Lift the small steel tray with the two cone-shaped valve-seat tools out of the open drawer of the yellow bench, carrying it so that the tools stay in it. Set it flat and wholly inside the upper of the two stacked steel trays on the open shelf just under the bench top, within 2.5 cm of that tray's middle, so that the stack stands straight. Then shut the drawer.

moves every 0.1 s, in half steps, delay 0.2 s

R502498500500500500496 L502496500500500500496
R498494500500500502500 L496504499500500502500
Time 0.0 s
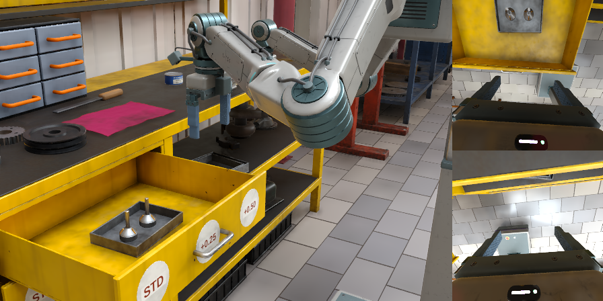C520 R532610688500600500553500585110e605587643 L492590520500600500553500585110e538556445

R494488501503502506486 L484514499503500506485
R482478503508504513500 L463534496508498513500
R472466502513506518485 L438552491511498521487
R458454503516508526500 L415570489516496526500
R444446505521510531486 L401582485519496531487
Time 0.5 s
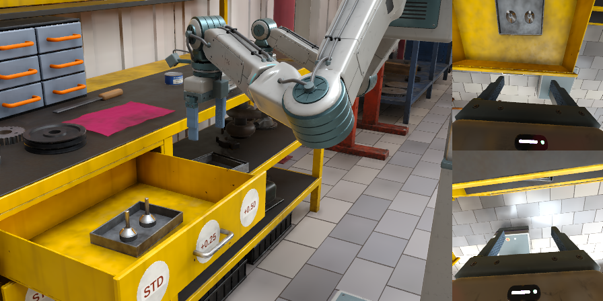C520 R531609688499600501553500585096e604587642 L490591520499600501553500585095e539556444

R432440506524512535500 L391590487519496533500
R423440510526512534486 L386592485520496535488
R415438513526512536500 L384594486520496537500
R407440514526512536487 L384594486520496537487
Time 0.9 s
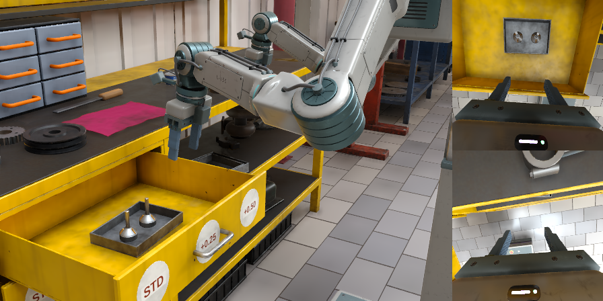C520 R523602688483598513558500582068e602587638 L474605518483598511551499586069e542557443

R397442516528512534500 L384594486520496537500
R389442517528512534492 L384592486518494538490
R387448518527510530500 L390588485518494536500
R395456516522508527497 L399582485515494534496
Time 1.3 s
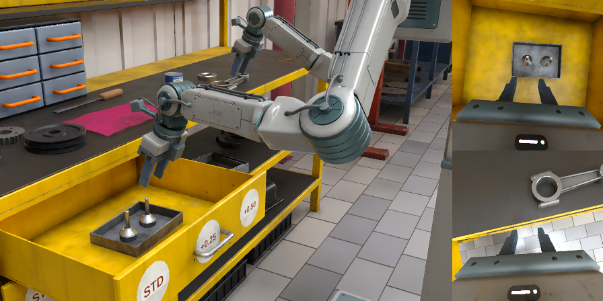C520 R508592690466590528563500577041e595585633 L456620516464591521549499587044e547565448

R415466515518506522500 L417566489513496528500
R439476512513506516500 L438548491510498523500
R463484508 L463526496506498515500
R482490503505502505500 L482510499
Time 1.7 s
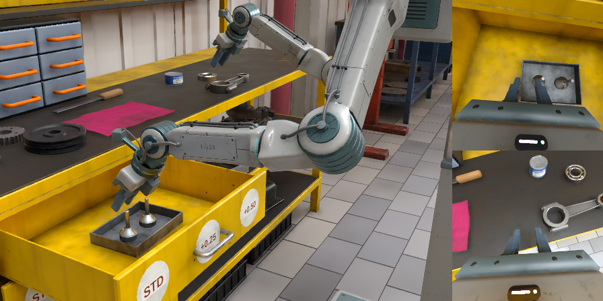C520 R490585693455579541567500574030e586580629 L438634513448581527546500589030e547573458

L494502501
hold
hold
hold
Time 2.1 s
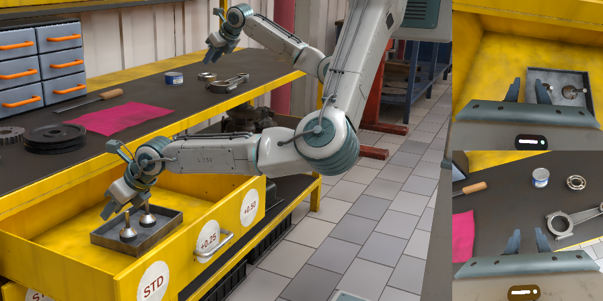C520 R485583694452576545569500573030e584578628 L434638512443577529546500589030e546576461

hold
R504496501
R507496503 L504492501
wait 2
R504496501
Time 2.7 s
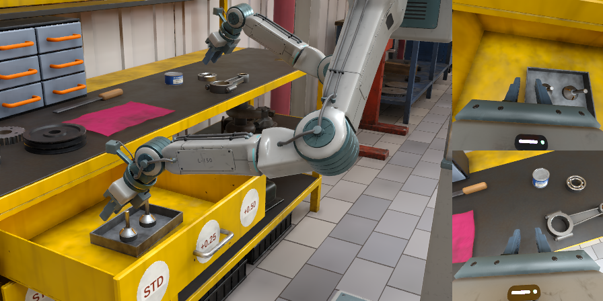C520 R485583694452576545568500573030e584578628 L433638513443577529546500589030e546576462

hold
hold
L502508500
L504522499
L504544499
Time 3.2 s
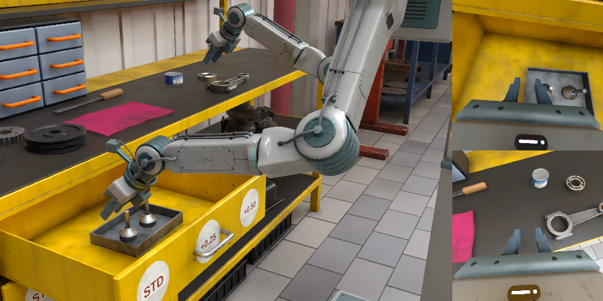C520 R485583694452576545568500573030e584578628 L433638513443577529546500589030e546575461

L504560499
L504566499
L504564499
L504554499
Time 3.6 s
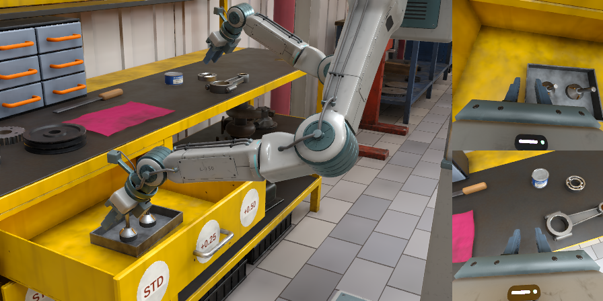C520 R486583694452576545568500573030e584578628 L434646512443577529546500589030e547578464

L504546499
L502538502
L504532501
L502520500
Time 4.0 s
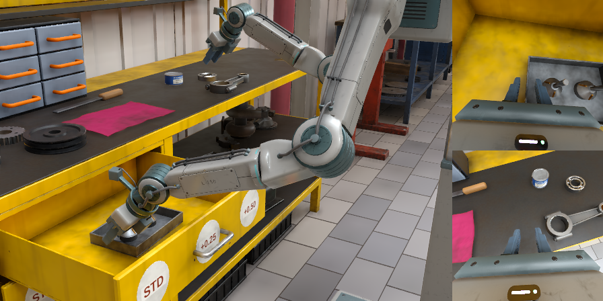C520 R485583694452576545568500573030e584578628 L434655512443577529546500589030e547581470

hold
hold
hold
hold
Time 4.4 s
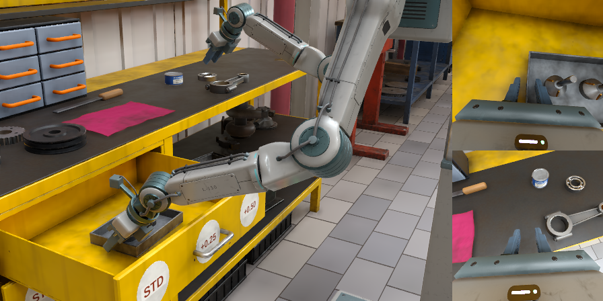C520 R485583694452576545568500573030e584578628 L434659512443577529546500589030e546582473

L502496502500500500470
hold
hold
hold
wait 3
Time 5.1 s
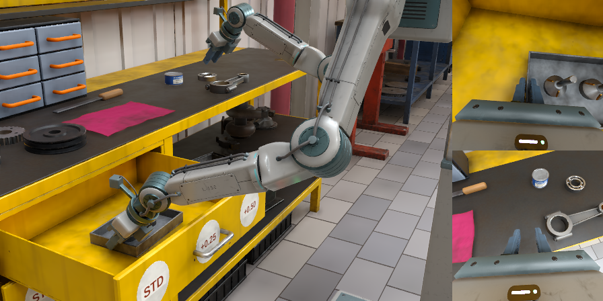C520 R485583694452576545568500573030e584578628 L434659512443577529546500589004e546582473

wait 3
L502484500
L502470500
L502446502500504500500
L503424504504508499500
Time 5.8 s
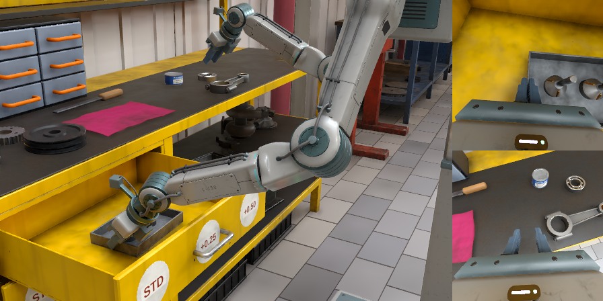C520 R485583694452576545568500573030e584578628 L434659512443577529546500589003e546582473

L503404506508514499500
L505390503508516499500
L507382503506516499500
L511378504506516497500
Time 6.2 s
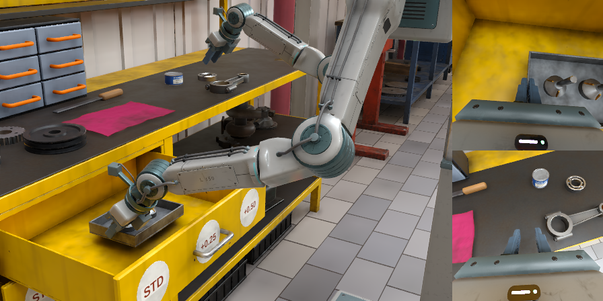C520 R485583694452576545568500573030e584578628 L434650512444577531549501587004e547579467

L518378513504514497500
L525380529504512499500
L535392555504510499500
L543408582504510499500
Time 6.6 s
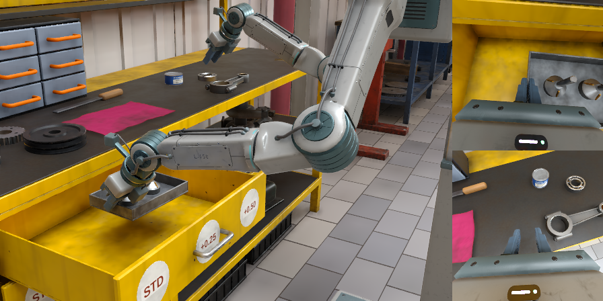C520 R485583694452576545568500573030e584578628 L434632513448577537557500582004e545571456

L549428608
R504498501 L551444622504506497500
L555454629504506497500
L555458631
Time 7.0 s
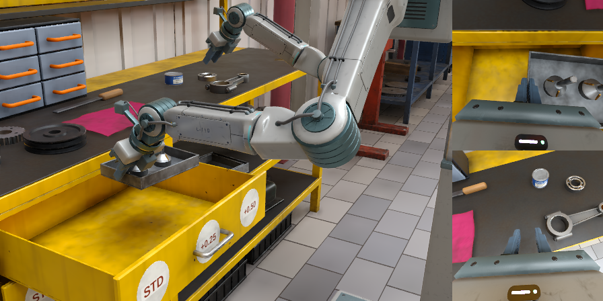C520 R485583694452576545569500573030e584578628 L440617524449577539561500579004e544568453

L555458631506506499500
L555458631
L557458631506506497500
L557458631
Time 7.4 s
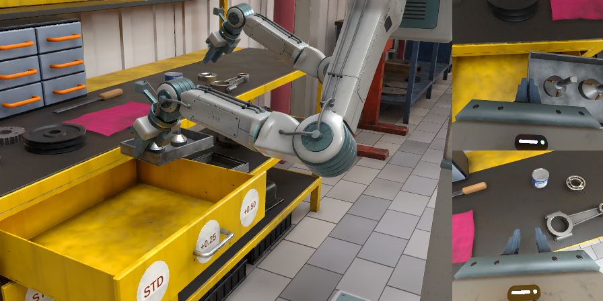C520 R485583694452576545568500573030e584578628 L448611544451577540564501577004e547580467

L555458633506506497500
L553458633
L549460634506504499500
L543460635504504497500
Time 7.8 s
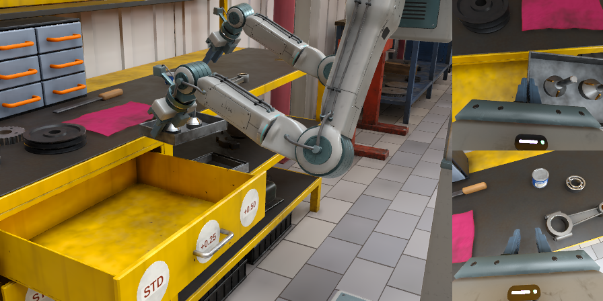C520 R485583694452576545569500573030e584578628 L456606565452577542566500575004e552591489

L535464636506504497500
L524466640507504495500
L512470642507504495500
L500474642508504497500
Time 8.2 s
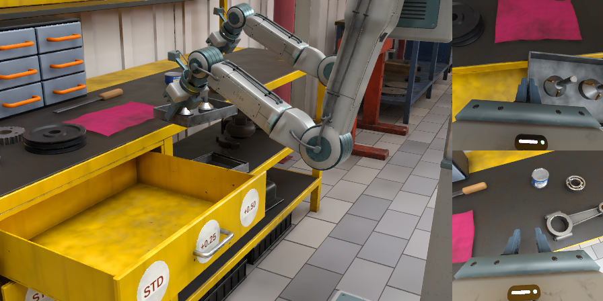C520 R485583694452576545569500573030e584578628 L462601587453577543567500574004e558596517

L487478640508504497500
L477480639
L466482635
L458486632
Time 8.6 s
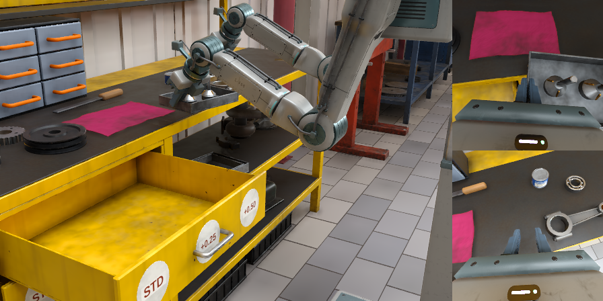C520 R486583694452576545569500573030e584578628 L462598609454577545569499573004e559593542

L449488629504502497500
L447490628
L446488624
L447490617
